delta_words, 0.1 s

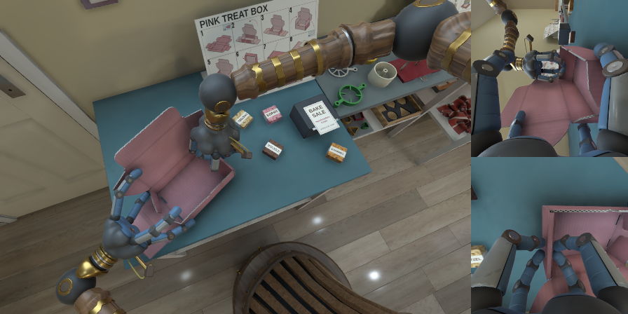R -54 698 288, -9 99 -11, -99 -10 -6, 21, tips 0 -23 173, 19 4 171, 4 17 170, -20 -6 172. L -183 645 139, 67 -4 74, 55 70 -46, 195, tips 0 117 175, 100 0 180, 0 -100 179, -114 -3 176. Base. Camera 763, 2 93 38, 100 -2 0

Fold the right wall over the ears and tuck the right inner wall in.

R right 1 up 5 near 1 tipnear 7 tipleft 6 close 1t500500499i498499499m499499499r499502500 L down 1 away 1 tipaway 1 ccw 1 close 2t500496502i500500500m500500500r502503501 B500500500
